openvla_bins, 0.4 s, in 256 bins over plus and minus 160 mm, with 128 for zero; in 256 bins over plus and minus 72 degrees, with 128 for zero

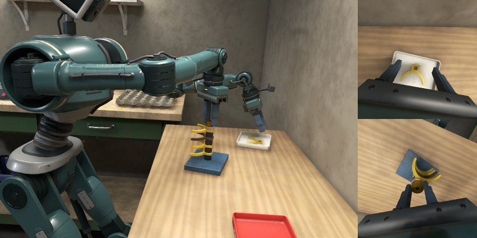R 105 5 1061, -4 96 27, -48 -25 84, 30. L 344 28 1314, 37 92 12, -30 24 -92, 80. Base. Camera 441, 4 -96 -27

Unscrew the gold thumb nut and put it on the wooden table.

128 128 128 128 133 129 105 128 128 128 128 128 128 185 128 128 128
